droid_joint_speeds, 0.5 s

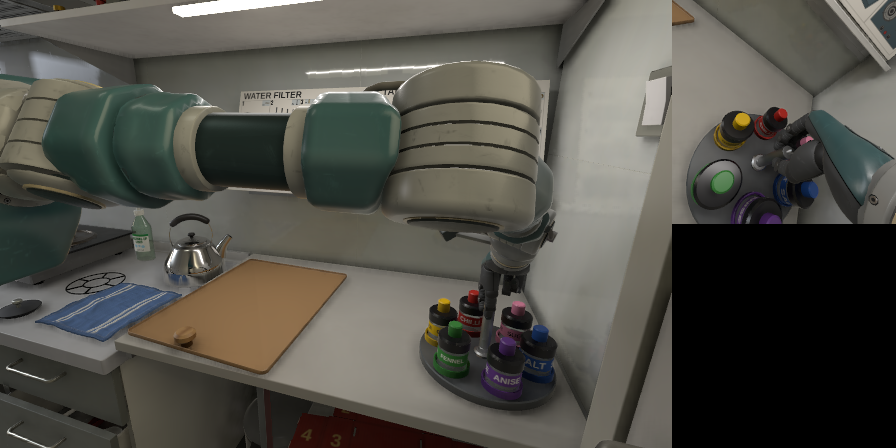R joints 60 92 -82 76 111 -34 -23, 454 -610 980, 0 0 -100, 100 -6 0, 12, tips 16 32 124, 24 56 126, 6 61 126, -10 40 59, -21 40 54. Torso joints 789. Base. Camera -174 -502 1303, 92 29 -27, 31 -95 0

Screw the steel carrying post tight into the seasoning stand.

[0.01, -0.17, 0.04, -0.45, 0.71, -0.51, -1.34, 0.78, -0.001, -0.019, 0.003, 0.001, 0.021, 0.002, 0.000, 0.017, 0.002, 0.000, 0.000, 0.003, -0.002, 0.000, 0.003, 0.000, 0.000, 0.000, 0.000]
